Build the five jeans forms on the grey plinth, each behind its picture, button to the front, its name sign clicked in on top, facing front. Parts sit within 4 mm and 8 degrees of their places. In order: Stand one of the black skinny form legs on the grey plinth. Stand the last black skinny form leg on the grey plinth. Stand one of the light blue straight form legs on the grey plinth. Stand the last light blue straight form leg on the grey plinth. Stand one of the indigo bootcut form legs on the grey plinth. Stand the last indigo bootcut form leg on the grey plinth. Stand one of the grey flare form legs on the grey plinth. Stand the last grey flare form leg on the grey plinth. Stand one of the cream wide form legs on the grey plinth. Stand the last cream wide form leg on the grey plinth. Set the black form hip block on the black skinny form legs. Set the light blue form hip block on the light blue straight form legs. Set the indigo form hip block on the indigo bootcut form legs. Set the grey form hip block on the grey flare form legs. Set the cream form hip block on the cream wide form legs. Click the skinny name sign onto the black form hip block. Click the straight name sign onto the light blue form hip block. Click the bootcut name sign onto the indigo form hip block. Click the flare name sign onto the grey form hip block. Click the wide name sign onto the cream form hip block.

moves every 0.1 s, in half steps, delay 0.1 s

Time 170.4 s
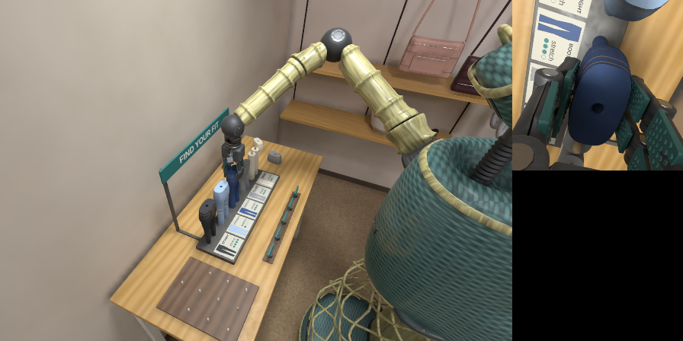C542 R484688455500600500408500538045e576571505

hold
hold
R500500498
R500500498500500500523
hold
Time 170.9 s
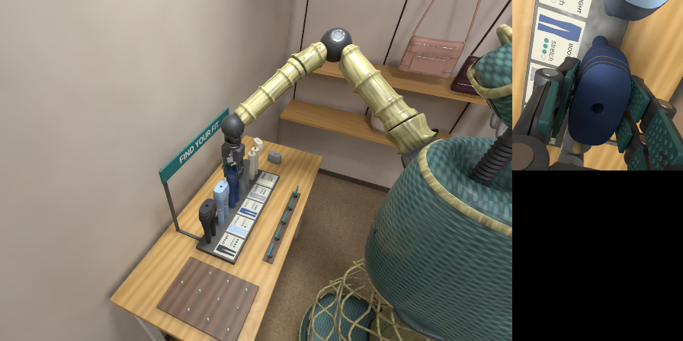C542 R484688455500600500408500538045e576571505

hold
hold
R500490500
R500470498
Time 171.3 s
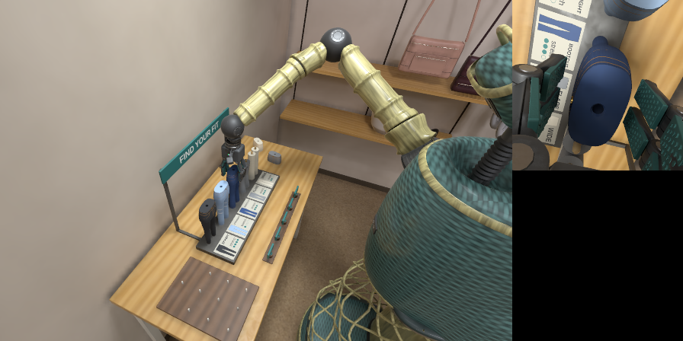C542 R484689455500600500408500538069e576571505

R502446500500502500500
R507426505502504500500e531470503
R514422519500510500500
R530440545500522500500
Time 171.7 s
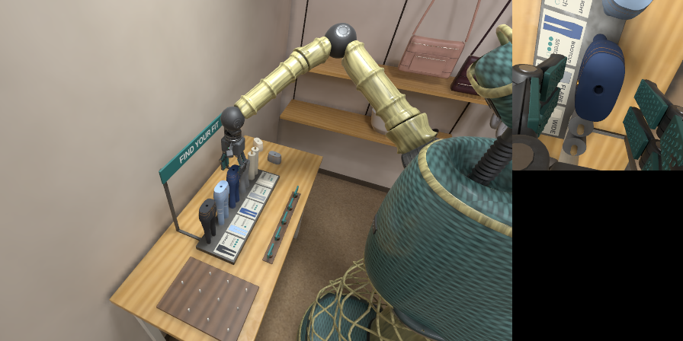C542 R484678455500600500408500540069e580567505

R543464568500534500500
R553484583500542500500e576492539
R556498588500546500500e577502543
R558506590500548498500e574504539
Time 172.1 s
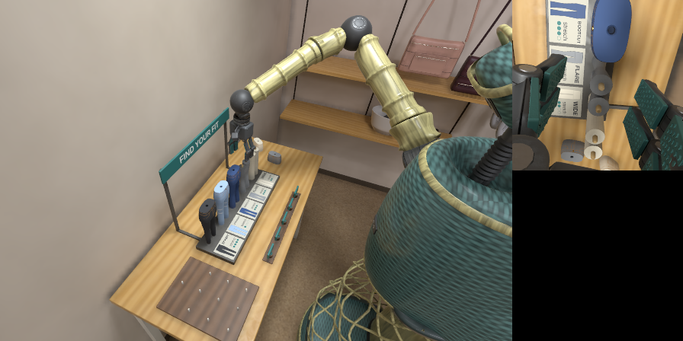C542 R495669471499600500422499563069e599563513

R558510590500548498500e573504533
R558518586502546500500e568508530
R555528584502546500500e562514530
R553540583500548498500e555518527
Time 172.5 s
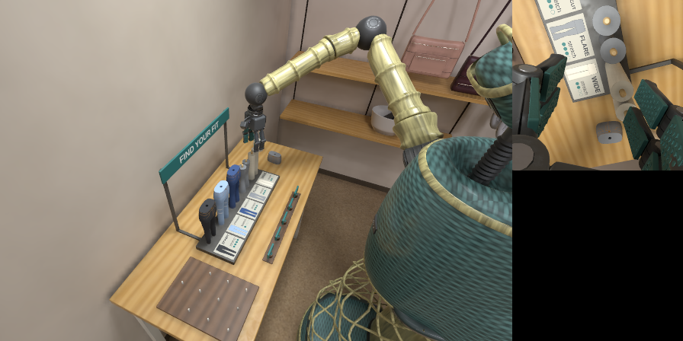C542 R508672490499600500449500586069e615565520

R550554579500548498500e546522525
R547562574502548500500e538524523
R545566568502548500500e531524522
R545568564502546500500e525524519
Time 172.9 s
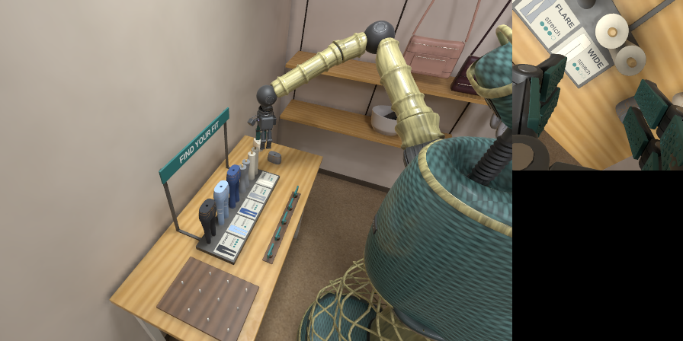C542 R519685507500600500483500599069e624571526

R543572564500546500500e520526518
R541574565500548500500e518528517
R541574565502548500500e516528515
R539572565502546500500e509530514
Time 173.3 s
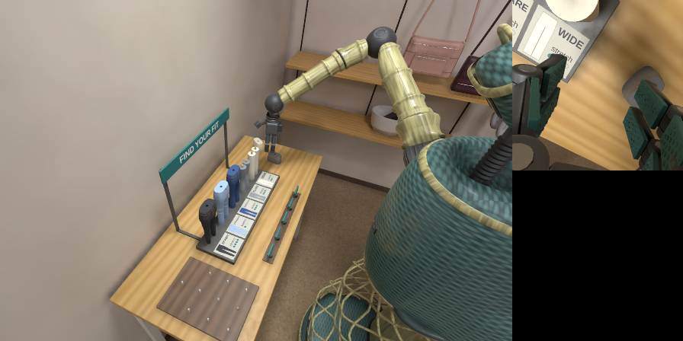C542 R528700521500600499519501598069e629577530

R535572566500544500500e507532515
R529570567500538500500e501534514
R520566563502528500500e495534513
R509550551502516500500
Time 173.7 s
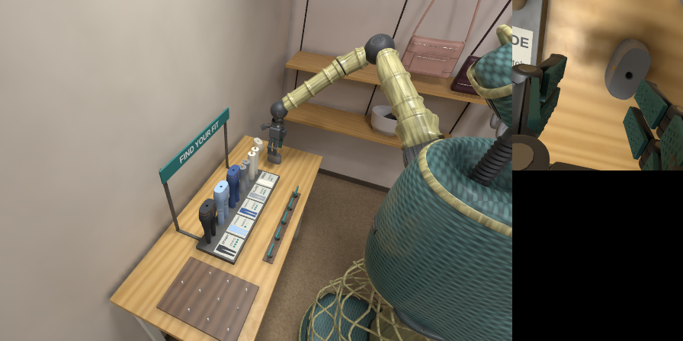C542 R535716535500600499548501588069e629584533

R501532534
R499512515
hold
hold
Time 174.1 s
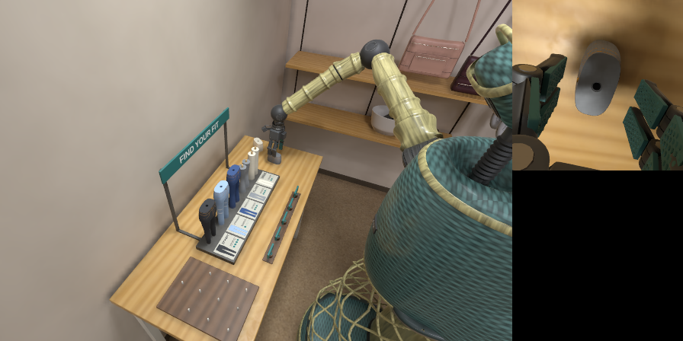C542 R536722542500600500552500586069e628587534

hold
R500514498
R500530498
R502542498e482520504
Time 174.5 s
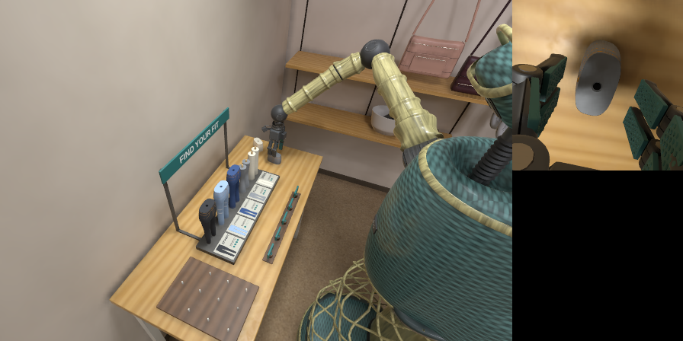C542 R536723542500600500552500586069e627587534

R500544500e485524505
R500538500
R500528498
R500514498
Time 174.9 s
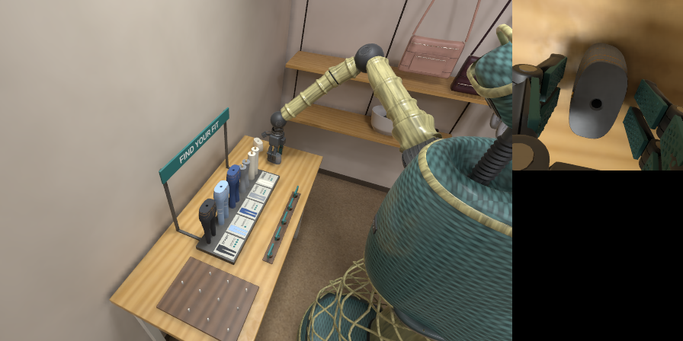C542 R536733542500600500552500586069e622592535

hold
hold
R500498498500500500460
R500498498500500500460
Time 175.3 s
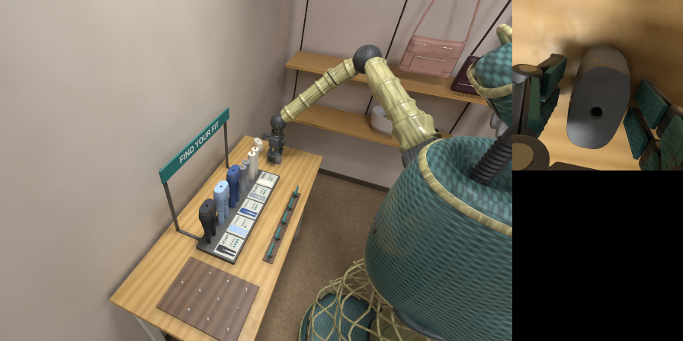C542 R536735542500600500552500586068e622593535

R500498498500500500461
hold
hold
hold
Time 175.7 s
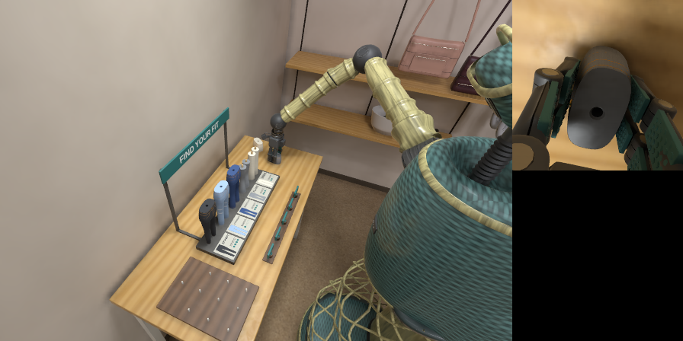C542 R536735542500600500552500586046e622593535

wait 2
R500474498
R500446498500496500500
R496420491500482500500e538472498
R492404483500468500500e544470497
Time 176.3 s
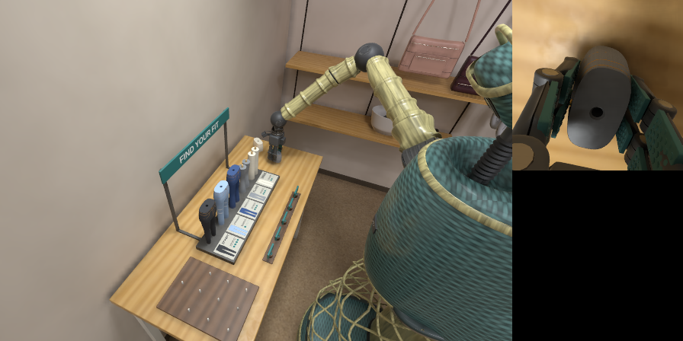C542 R536727542500600500549500587047e627588534

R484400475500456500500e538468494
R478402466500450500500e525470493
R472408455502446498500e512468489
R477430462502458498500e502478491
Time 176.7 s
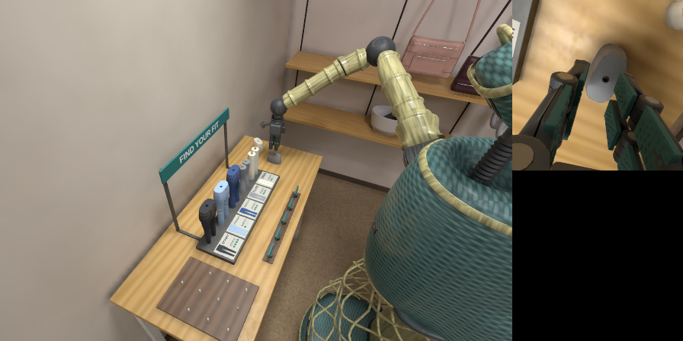C542 R532706536499600500518500598025e633581532

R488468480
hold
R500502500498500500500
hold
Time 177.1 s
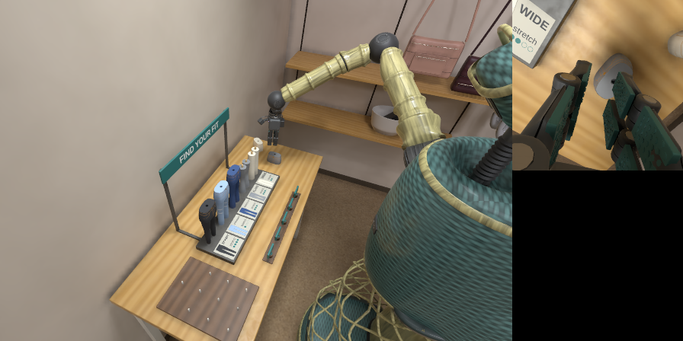C542 R530700532500600501504499600025e633580532

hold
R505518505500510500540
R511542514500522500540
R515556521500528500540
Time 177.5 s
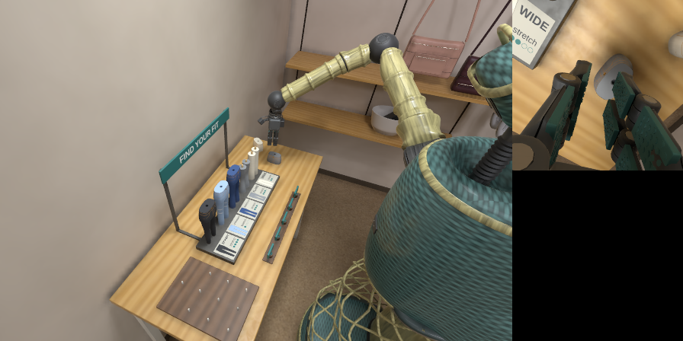C542 R531703533500600500509500600033e632581532

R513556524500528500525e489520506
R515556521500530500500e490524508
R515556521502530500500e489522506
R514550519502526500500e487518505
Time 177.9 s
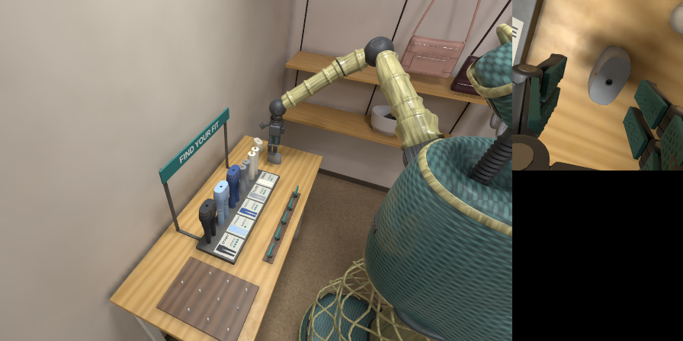C542 R534715538500600500531500595069e630586534

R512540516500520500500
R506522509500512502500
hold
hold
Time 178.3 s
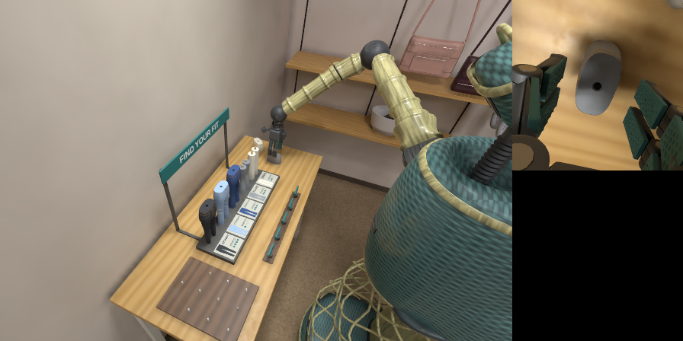C542 R536723541500600500543500591069e628588534

hold
R500514498
R500530498
R500540498
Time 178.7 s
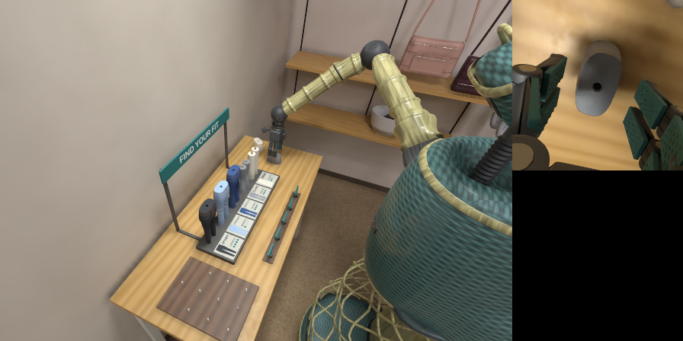C542 R536725541500600500543500590069e626589534

R500542498
R500536498e484520503
R500526498
R500514500
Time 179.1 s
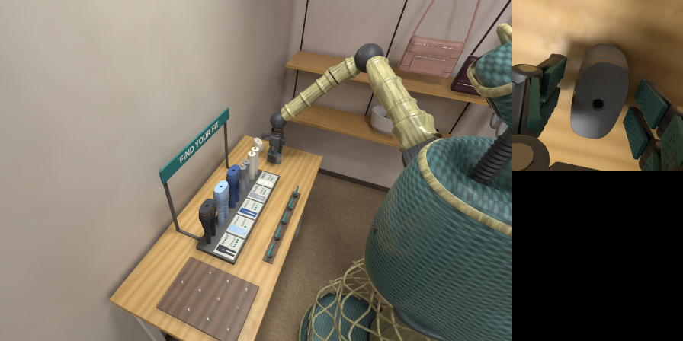C542 R536733541500600500543500590069e623593535

hold
hold
R502498498500500500460
R502498498500500500460
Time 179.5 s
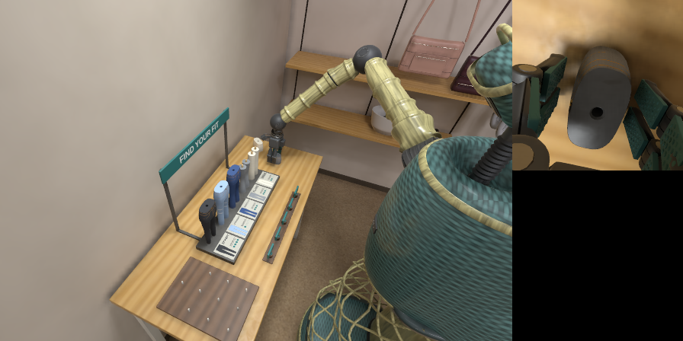C542 R536734541500600500543500590068e622593535

R500498498500500500460
hold
hold
hold
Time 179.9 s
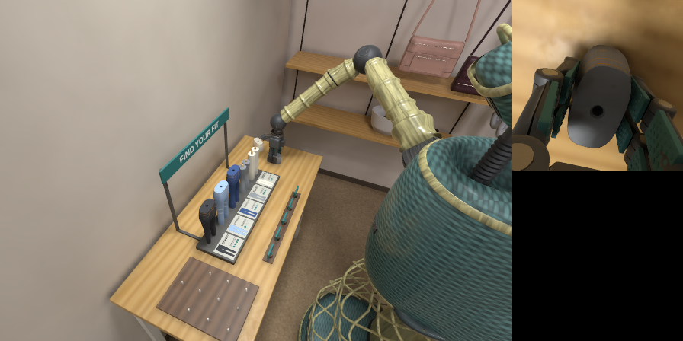C542 R536734541500600500543500590046e622593535

hold
hold
R500474498
R499448496500496500500
R496420491500484500500e536472496
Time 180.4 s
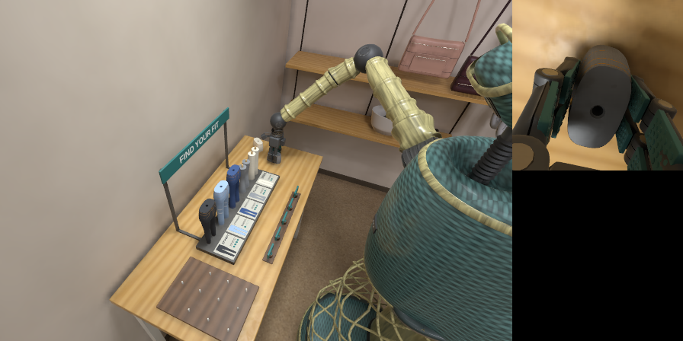C542 R535731541500600500542500591046e623592535

R493406485500470498500e542470497
R484400475500460498500e536468494
R478402466500454498500e523468491
R474408456502450500500e512470489
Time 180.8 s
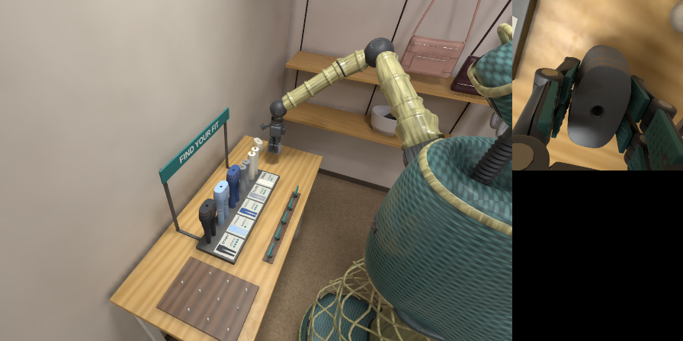C542 R533711537500600500520500598046e631585534

R469410451502448500500e504470489
R468414446500448498500e495472487
R463416443500450498500e491472486
R463420443500450500500
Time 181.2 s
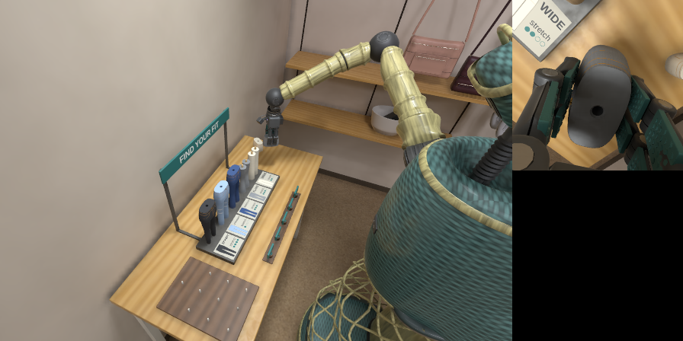C542 R525690525500600501477499597046e632577530

R463422441500450500500
R459432433498450500500
R453444426500450500500e461476482
R448468419500450498500e445484481
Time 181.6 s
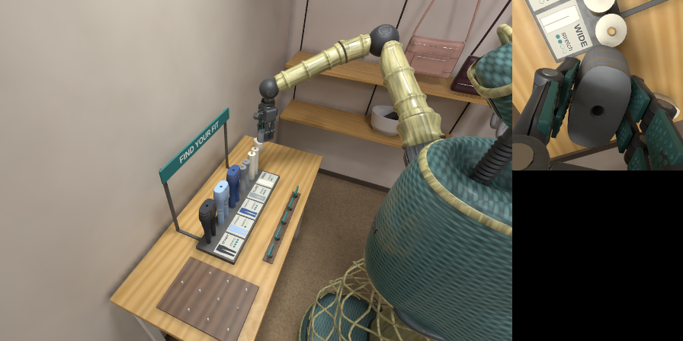C542 R516675511500600501442499582046e626571526

R444492414500450500500e432490478
R442508412498450500500e425494477
R444514412498452500500e423498476
R447522415498456500500e423504474
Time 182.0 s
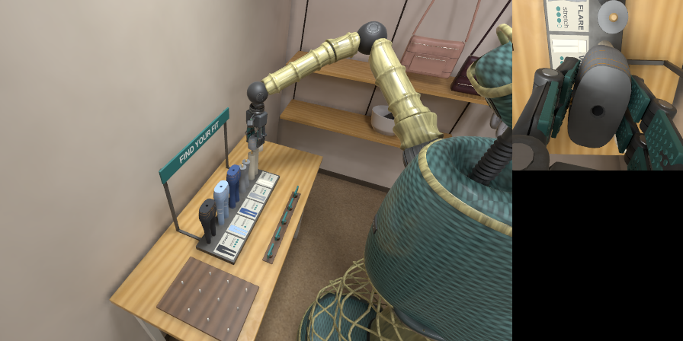C542 R504676493501600500416500555046e609569521

R450532423500464502500e427508475
R460532439500480502500
R475528458498492502500
R489516480
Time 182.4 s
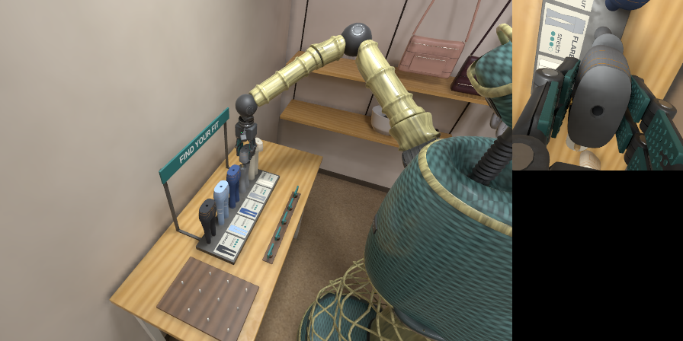C542 R495682480500600501408500539046e596570516

hold
hold
R500498500
hold
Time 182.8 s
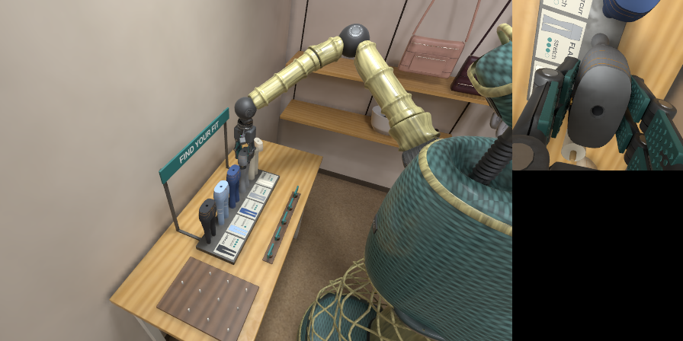C542 R495683479500600500408500539046e595570516

R498502498
R498506498
R498516498
R500522500
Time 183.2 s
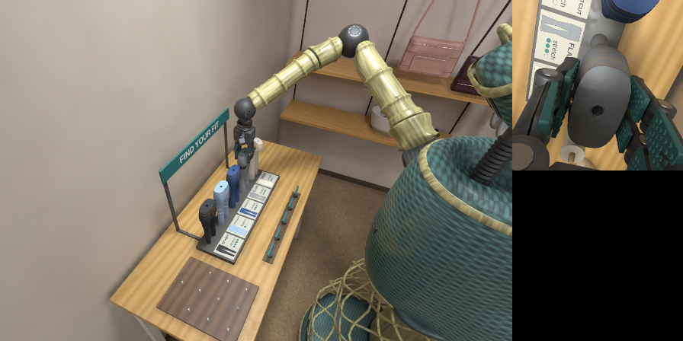C542 R494684479500600500408500539046e595570516

R500522500
R500518498
R500514498
R500508500
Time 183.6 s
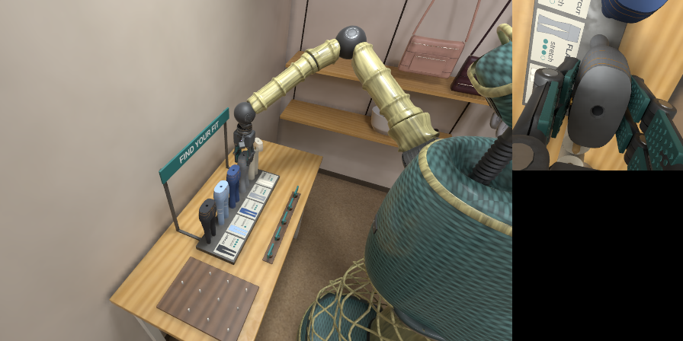C542 R494689479500600500408500539046e593572516

R500504500500502500500
hold
hold
R500500500
hold
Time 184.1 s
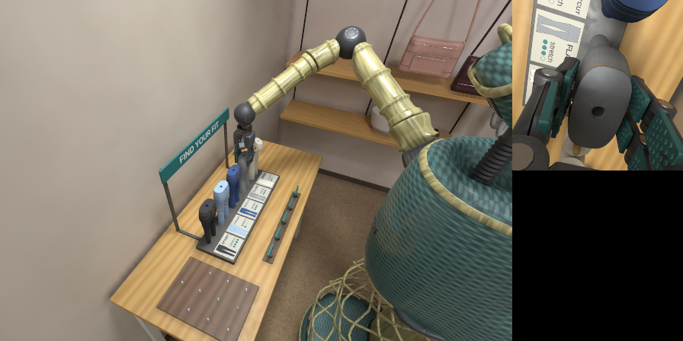C542 R494689479500600500408500539046e592572516

hold
hold
R500500498500500500522
hold
hold
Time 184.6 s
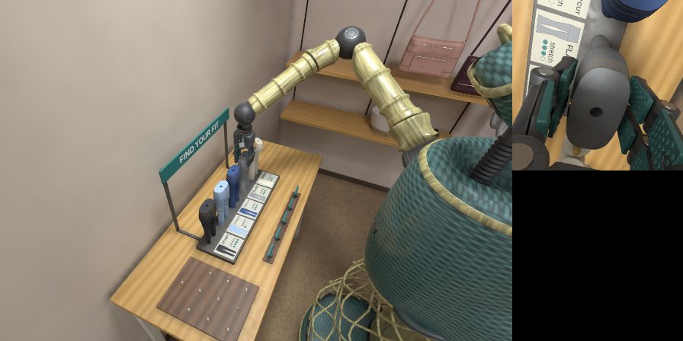C542 R494689479500600500408500539060e593572516

hold
R500488500
R500466498
R502440502
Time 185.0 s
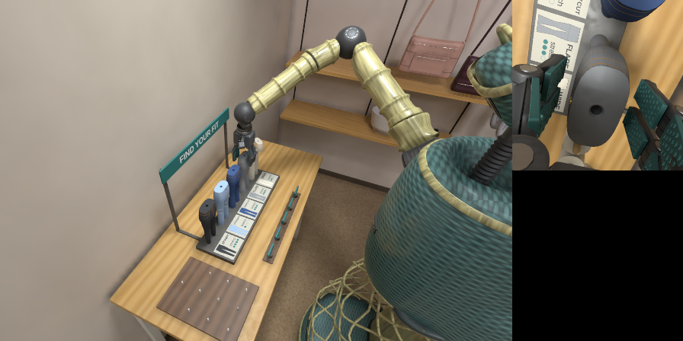C542 R494686480500600500408500539068e594571516

R504420507502498500500e533474501
R508418527502492500500
R515442558500484500500
R521470586500480498500
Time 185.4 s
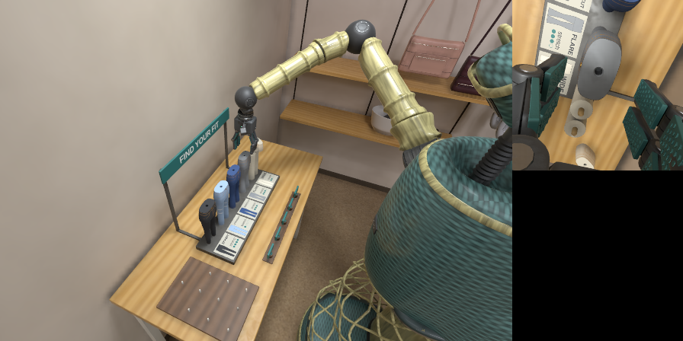C542 R495672484500600501407499536068e600567516

R524490603500476498500e556530539
R525502607500474500500e554540541
R525510607500474500500e549542538
R525518605502474500500e542542534
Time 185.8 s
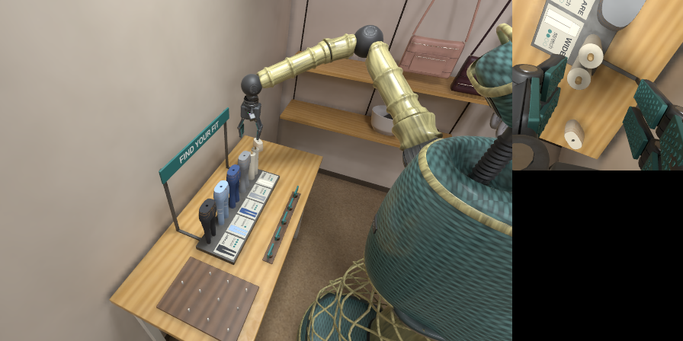C542 R502670509500600499401500516068e615575526

R524532601502474500500e535542529
R523546597502472500500e528544525
R522558591502472500500e522548524
R521568586502474500500
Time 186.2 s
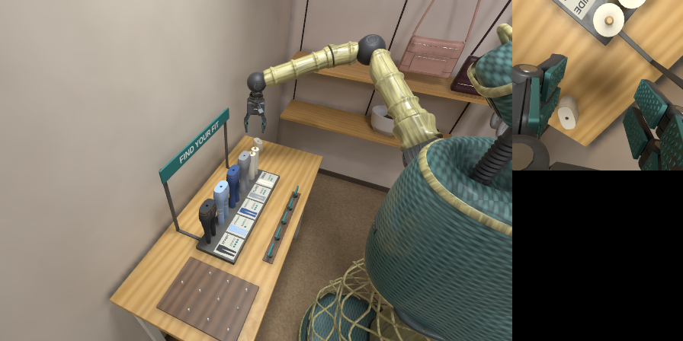C542 R507680530500600499400500495068e622585532

R519574580502474500500
R519578576502474500500
R516578574502474502500
R516578574500474502500e501548514
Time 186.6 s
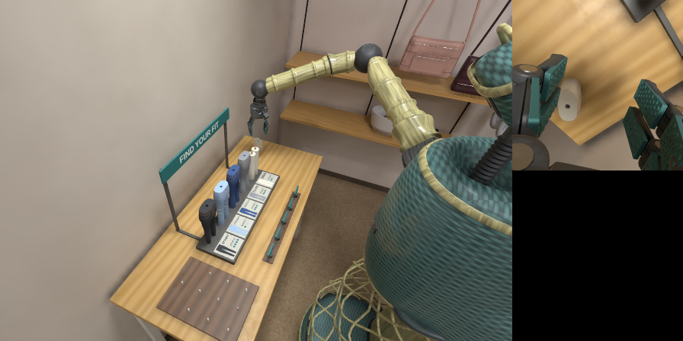C542 R511696547500600500403500475068e622594535

R516580574500474500500e497550513
R510580576502474500500e488548509
R502578575502476502500
R496570566502482502500
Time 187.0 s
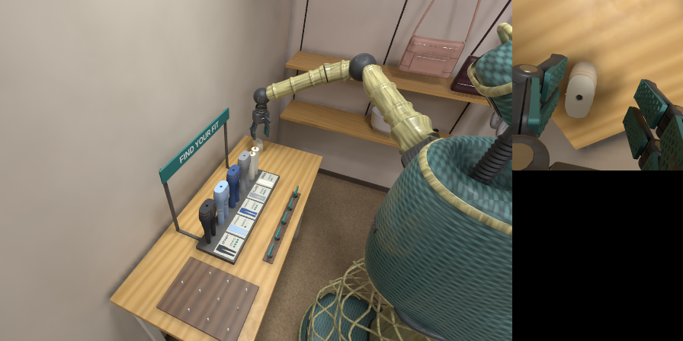C542 R514714564501600499410500457068e619605537

R491552551
R487534534
R491514514
hold
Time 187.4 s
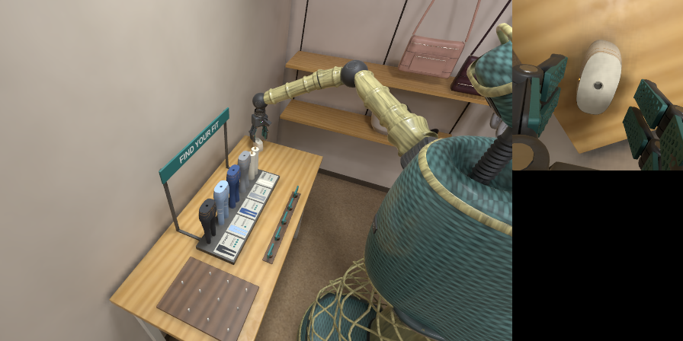C542 R513723573501600500411500454068e614609537

hold
hold
hold
R500514498
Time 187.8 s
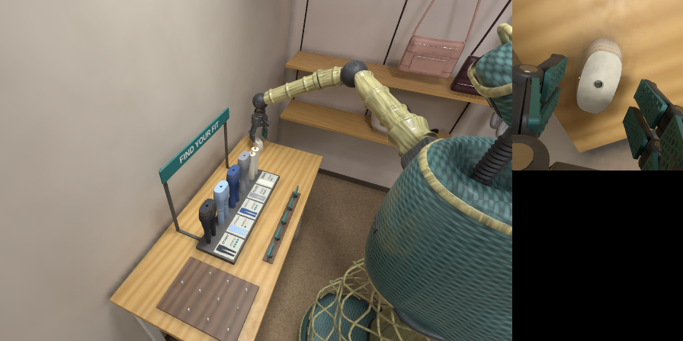C542 R512722573500600500411500454068e613609537

R499530496
R501542496
R500546498
R500538500
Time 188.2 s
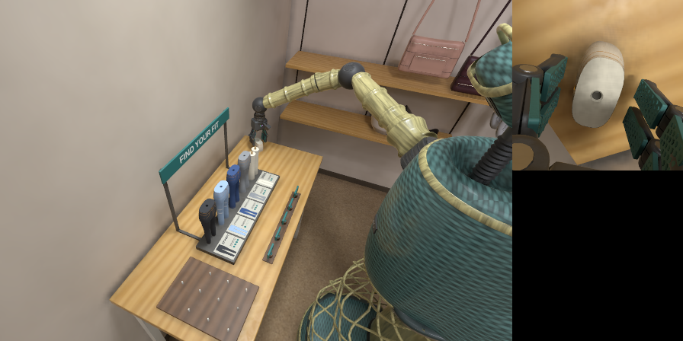C542 R512729572500600500411500454068e611612537

R500528498
R500512498
R502502498
hold
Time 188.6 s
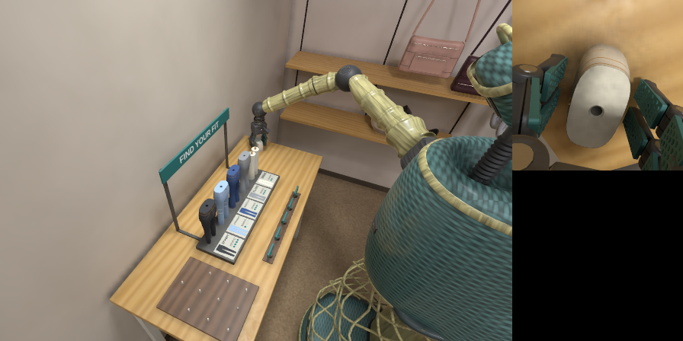C542 R512735572500600500411500454068e609614536

R502498498500500500460
R500500498500500500460
R500500498500500500460
R500498498500500500473
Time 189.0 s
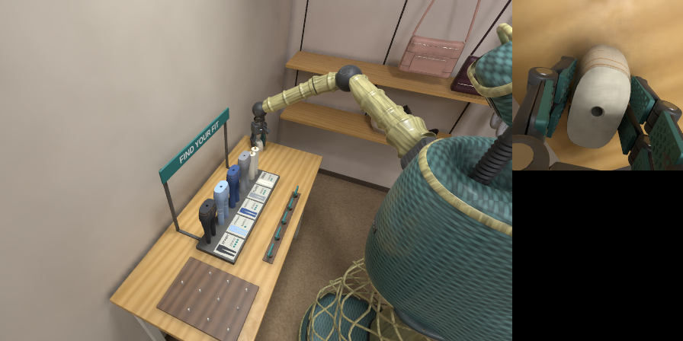C542 R512735572500600500411500454046e609614536

Re503510503
hold
hold
hold
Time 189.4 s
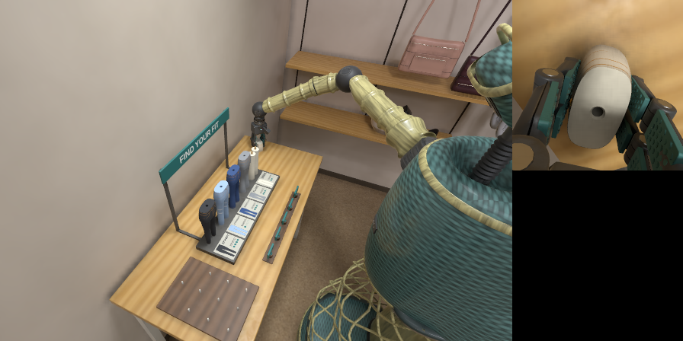C542 R512735572500600500411500454045e610615537

R500474498
R499448494500502500500
R499424478500510500500
R497412460500518500500
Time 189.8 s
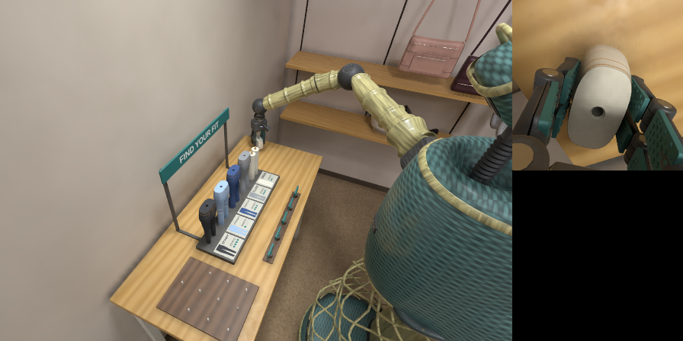C542 R512728572500600500410500455045e611613537

R495408448500526500500
R494410442500530498500e524456497
R495412440500532498500
R495414440498532498500
